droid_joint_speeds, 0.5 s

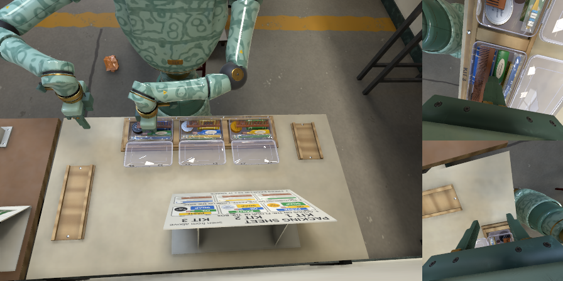R joints 58 61 -58 121 115 -120 4, 395 -291 131, 0 0 -100, -100 0 0, 60. L joints 63 -4 -81 81 93 -116 28, 395 -87 38, 1 0 -100, 100 -2 1, 0. Torso joints 354. Base. Camera 871 47 883, -44 8 -89, 6 100 6

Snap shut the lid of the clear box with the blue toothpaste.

[0.00, 0.00, 0.00, 0.00, 0.00, 0.00, 0.00, 0.46, 0.04, 0.00, 0.01, 0.01, 0.06, -0.04, 0.03, 1.00, 0.000, 0.000, 0.000, 0.000]
